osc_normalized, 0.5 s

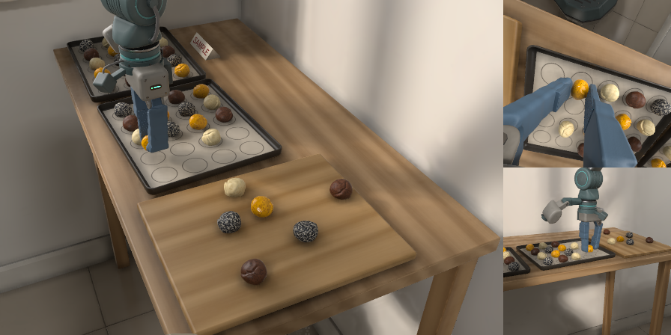R 522 206 40, -1 0 -100, -7 100 0, 26. Camera 353 -584 555, 34 73 -59, 91 -42 0

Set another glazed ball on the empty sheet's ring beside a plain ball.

[0.000, -0.002, -0.096, -0.004, 0.006, 0.001, 0.15]
